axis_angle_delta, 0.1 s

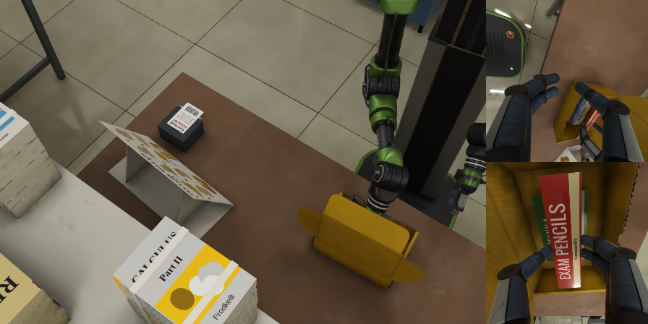R 525 -55 105, 0 0 -100, -100 7 0, 38, tips 0 -29 145, 12 27 146, -12 26 146. L 352 151 149, 34 0 -94, 93 17 34, 24, tips 0 21 145, 12 -20 147, -12 -20 146. Base. Camera 1338 3 1730, -45 -27 -85, -47 88 -3

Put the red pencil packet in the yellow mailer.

right position: 0.4 0.2 -3.5; gripper: 2.4; thumb: 0.0 2.2 -0.6; index: 0.0 -1.8 -0.5; middle: 0.0 -1.8 -0.5
left position: 0.0 0.0 0.0; gripper: 2.4; thumb: 0.0 0.0 0.0; index: 0.0 0.0 0.0; middle: 0.0 0.0 0.0
base: 0.0 0.0 0.0
